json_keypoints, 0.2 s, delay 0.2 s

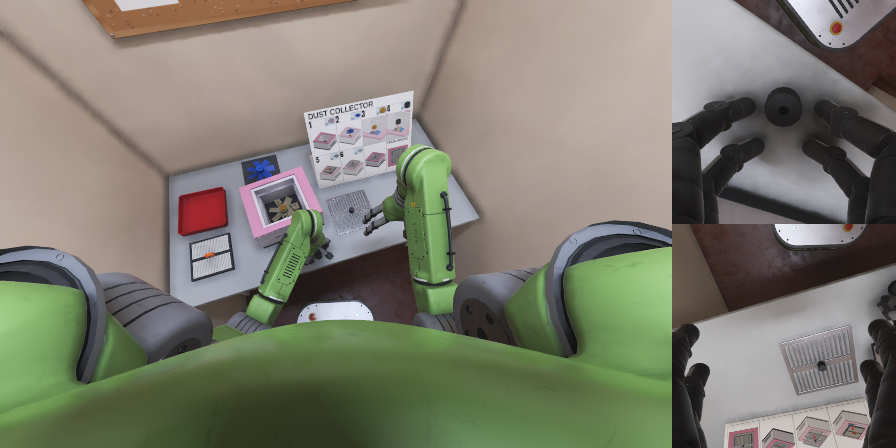R 347 -175 1032, 0 0 -100, 0 100 0, 126, tips 18 -74 147, 18 74 147, -18 74 147, -18 -74 147. L 347 65 814, 0 0 -100, -71 70 0, 44, tips 18 30 146, 18 -30 146, -18 -24 146, -18 24 146. Base. Camera 91 -3 1619, 41 -2 -91, -5 -100 0
{"right": {"points": [346.8, -175.3, 1152.4, 346.6, -248.3, 1032.3, 346.6, -102.2, 1032.4], "thumb": [18.4, -73.8, 146.7], "index": [18.4, 73.7, 146.7], "middle": [-18.4, 73.7, 146.7], "ring": [-18.4, -73.7, 146.7]}, "left": {"points": [346.6, 65.2, 934.3, 324.1, 87.4, 814.2, 369.6, 42.3, 814.4], "thumb": [18.1, 30.2, 146.1], "index": [18.4, -29.9, 146.0], "middle": [-18.4, -23.8, 145.8], "ring": [-18.4, 23.7, 145.6]}, "base": [0.0, 0.0, 0.000]}

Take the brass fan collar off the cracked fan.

{"right": {"points": [347.0, -175.0, 1152.4, 346.7, -248.2, 1032.5, 346.7, -102.1, 1032.3]}, "left": {"points": [349.9, 67.0, 985.0, 340.3, 76.9, 865.0, 360.3, 57.1, 865.0], "thumb": [18.6, 12.8, 141.1], "index": [18.4, -4.6, 138.2], "middle": [-18.4, -0.5, 137.3], "ring": [-18.4, 0.5, 137.2]}, "base": [0.1, 0.0, 0.000]}
